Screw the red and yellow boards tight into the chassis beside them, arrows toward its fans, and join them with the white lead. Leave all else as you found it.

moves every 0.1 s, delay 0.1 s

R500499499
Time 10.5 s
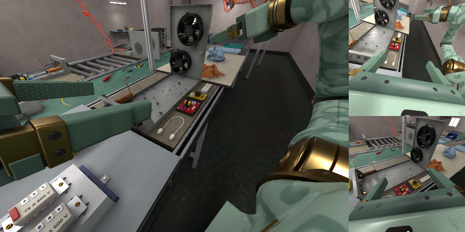C541 R539509358463533587585473546110e609543316 L479521285553534578584493446110e389535227 E461541

R501498499 L500498499
R501494499e501496499 L501494498e502496499
R501489498e502490498 L501489498e503492497
R501484497e503485497 L502485498e504489495
R501481498e504480496 L501482498e504486493
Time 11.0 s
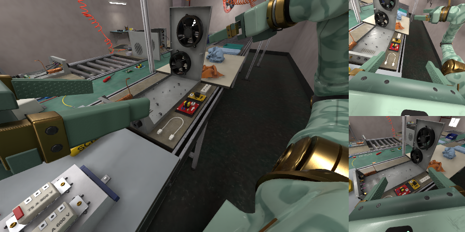C541 R539508359463533587585473546110e608543316 L479521286553534578584493446110e388536227 E461541

R501477499501500500500e504476495 L501477499501500501500e505482493
R501474499e505472494 L500474499e505479493
R501474499500500501500e504472495 L500475499e505480493
R500476499e504474495 L500476499e505481493
R500478499e504475495 L500478500e505481492
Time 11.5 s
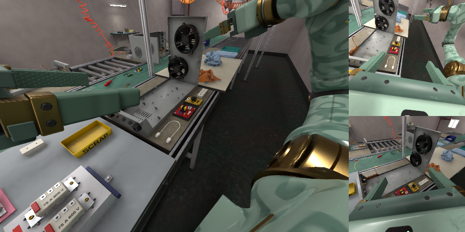C541 R535507364463532587585474546110e606540318 L475520291552534578584494446110e387537228 E461541

R500477499e505474494 L501477500e504480492
R500477499e505473494 L500477500e504480493
R500481499e504477495 L500481500e504483493
R500481500e504478495 L500481499e504483493
R500478500e504475495 L500478499e504481493
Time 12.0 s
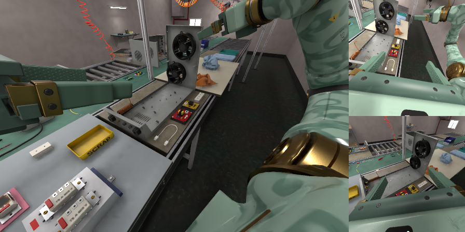C541 R531507368463532587585474546110e605539320 L472520295552534578584494446110e386539229 E461541

R500477499e504473494 L500477499e504480494
R500478499e504475495 L500479500e504481494
R500479500e504474495 L500479500e504480494
R500479500e504475495 L500480500e504481494
R500480499e504475495 L500480500e503481495
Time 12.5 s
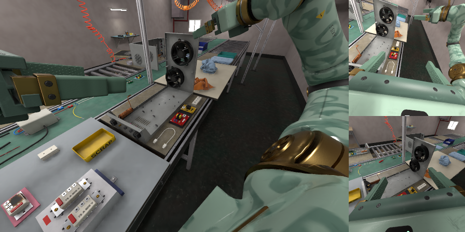C541 R528507372463532587585473546110e604537321 L468520299552534578584494446110e385540229 E461541

R500482500e503478496 L500482500e503483495
R500480500e503476495 L500480500e503482495
R500479500e503474495 L500478500e503481495
R500479499e503474495 L500479499e503481495
R500480499e503475495 L500480500e503481495
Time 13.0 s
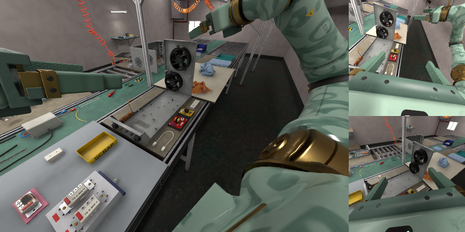C541 R526508375463532587585473546110e604534321 L466520302552534578584494446110e384541230 E461541

R500479500e503473495 L499479500499500499500e503480495
R500478500e503471495 L499478500e503480496
R499479500e503472495 L500479500e503480496
R499481500500500500500e503474496 L500481500e503481496
R500486500e503479497 L500485500e502484495
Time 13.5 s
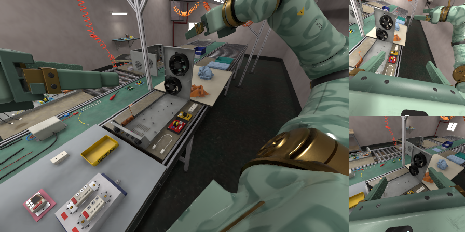C541 R523509378463532587585473546110e603531321 L463522305553534578584493446110e384543230 E461541

R500489500e501485498 L499489500
R500494500e500490498 L500494500
Re500495498
L500499500
hold
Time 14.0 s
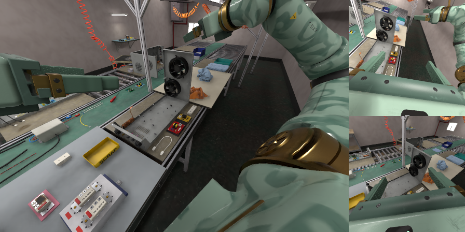C541 R522511379464533587585473546110e603530321 L462523306553534578584493446110e383543230 E461541

hold
hold
B500498502
L500499500 B500493507
B500487512
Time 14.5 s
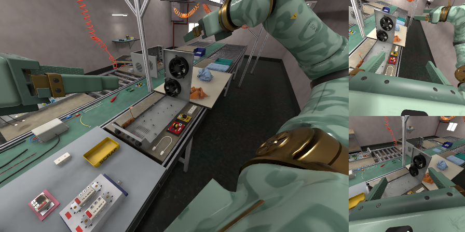C540 R522510379463532587585473546110e604530321 L462523306553534578584493446110e383543230 E461541

R501500501499500500500 B501481517
B501476522
R501500501 B502471527
B502467531
B502463535
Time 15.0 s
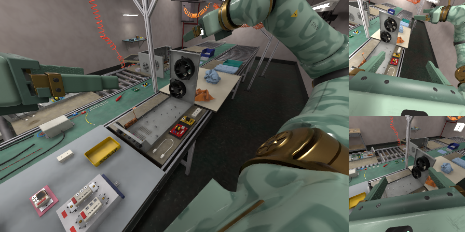C540 R522510379464533587585473546110e603529318 L462523306553534578584493446110e382543230 E461541

B502459539
B503456541
B503453544
B503450546
B504449548
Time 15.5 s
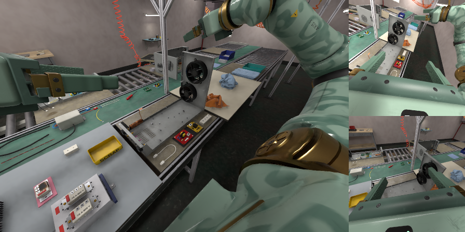C541 R522510379464533587585474546110e603529317 L462523306553534578584493446110e382543230 E461541

B504448549
B504447549
B503447549
B503449548
B504450547
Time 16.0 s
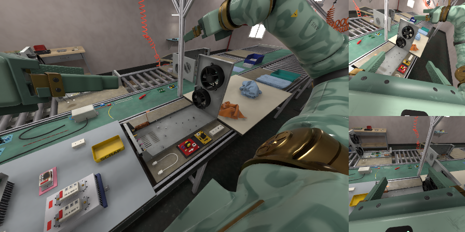C541 R522510379464533587585474546110e603529317 L462523306553534578584493446110e381543230 E461541

B504451545
B503454543
B502457541
B502461537
B502465533
